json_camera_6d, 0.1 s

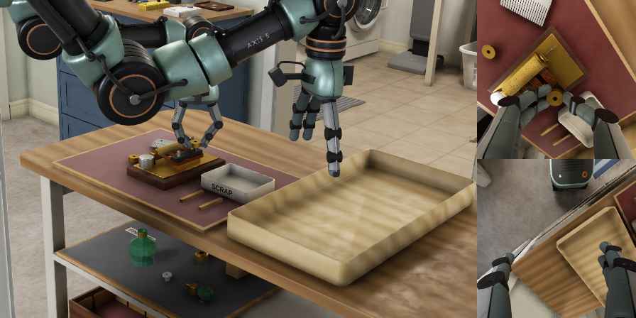R 121 -17 1230, -4 93 38, -26 -37 89, 126, tips 0 -75 146, 12 74 147, -12 74 147. L -92 -42 1730, -4 93 37, 100 1 9, 16, tips 0 17 145, 12 -16 147, -12 -17 146. Base. Camera 693, 4 -93 -37
{"right": {"position": [0.121, -0.017, 1.230], "rotation": [-0.964, 0.059, -0.259, -0.262, -0.373, 0.890], "gripper": 0.126, "thumb": [0.000, -0.075, 0.146], "index": [0.012, 0.074, 0.147], "middle": [-0.012, 0.074, 0.147]}, "left": {"position": [-0.092, -0.042, 1.730], "rotation": [-0.083, -0.375, 0.923, 0.996, 0.007, 0.093], "gripper": 0.016, "thumb": [0.000, 0.017, 0.145], "index": [0.012, -0.016, 0.147], "middle": [-0.012, -0.017, 0.146]}, "base": [0.000, 0.000, 0.000]}

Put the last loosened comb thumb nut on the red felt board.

{"right": {"position": [0.121, -0.017, 1.230], "rotation": [-0.964, 0.059, -0.259, -0.261, -0.374, 0.890], "gripper": 0.126, "thumb": [0.000, -0.075, 0.146], "index": [0.012, 0.074, 0.147], "middle": [-0.012, 0.074, 0.147]}, "left": {"position": [-0.091, -0.045, 1.728], "rotation": [-0.082, -0.375, 0.924, 0.996, 0.008, 0.092], "gripper": 0.002, "thumb": [0.000, 0.003, 0.140], "index": [0.012, -0.005, 0.142], "middle": [-0.012, -0.006, 0.142]}, "base": [0.000, 0.000, 0.000]}
